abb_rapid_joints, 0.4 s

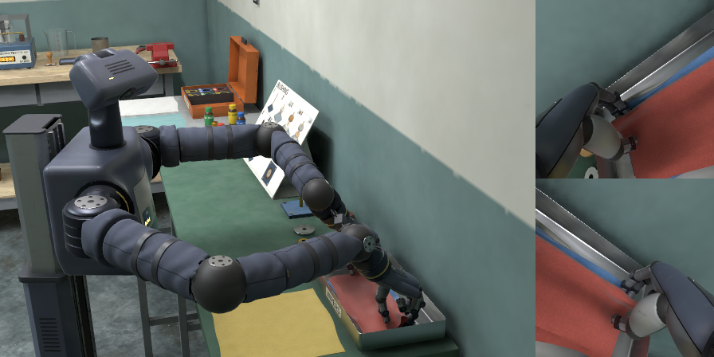R joints 87 39 -92 82 71 -53 34, 673 -175 35, -2 2 -100, 96 28 -1, 27, tips 15 26 124, 23 67 125, 6 68 125, -10 40 66, -21 39 57. L joints 90 17 -96 87 53 -82 93, 616 22 34, 0 -4 -100, -96 -28 1, 27, tips 15 -26 124, 24 -68 126, 6 -68 125, -10 -40 64, -22 -39 60. Torso joints 617. Base. Camera 477 -1406 843, -5 93 -37, 100 5 -2
T_ROB_R: MoveAbsJ [87.3,39.1,-92.2,81.6,70.6,-53.1,33.5], vmax, fine, tool0;
T_ROB_R: g_MoveTo 26.6;
T_ROB_R: Set_thumb [14.9,25.9,124.2];
T_ROB_R: Set_index [23.4,67.4,125.3];
T_ROB_R: Set_middle [6.3,67.7,125.1];
T_ROB_R: Set_ring [-9.7,40.1,65.6];
T_ROB_R: Set_little [-21.1,39.0,57.4];
T_ROB_L: MoveAbsJ [89.6,16.6,-96.1,87.5,53.2,-81.5,92.6], vmax, fine, tool0;
T_ROB_L: g_MoveTo 26.7;
T_ROB_L: Set_thumb [15.2,-26.1,124.1];
T_ROB_L: Set_index [23.7,-67.8,125.6];
T_ROB_L: Set_middle [6.1,-67.8,125.4];
T_ROB_L: Set_ring [-9.9,-40.4,64.1];
T_ROB_L: Set_little [-21.5,-39.1,59.6];
Set_torso [617.3];
Set_base [0.0,0.0,0.0];

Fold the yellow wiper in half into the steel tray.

T_ROB_R: MoveAbsJ [87.5,39.1,-92.0,81.7,70.9,-53.5,33.4], vmax, fine, tool0;
T_ROB_R: g_MoveTo 25.7;
T_ROB_R: Set_thumb [14.7,27.0,124.4];
T_ROB_R: Set_index [23.4,67.1,125.4];
T_ROB_R: Set_middle [6.2,68.0,125.1];
T_ROB_R: Set_ring [-9.8,40.2,65.4];
T_ROB_R: Set_little [-21.1,39.0,59.4];
T_ROB_L: MoveAbsJ [89.9,16.6,-95.9,87.5,53.4,-81.7,92.4], vmax, fine, tool0;
T_ROB_L: g_MoveTo 25.0;
T_ROB_L: Set_thumb [14.9,-26.9,124.3];
T_ROB_L: Set_index [23.7,-66.8,125.3];
T_ROB_L: Set_middle [6.1,-67.3,125.3];
T_ROB_L: Set_ring [-9.9,-40.4,66.1];
T_ROB_L: Set_little [-20.9,-39.0,59.0];
Set_base [0.1,0.0,0.0];
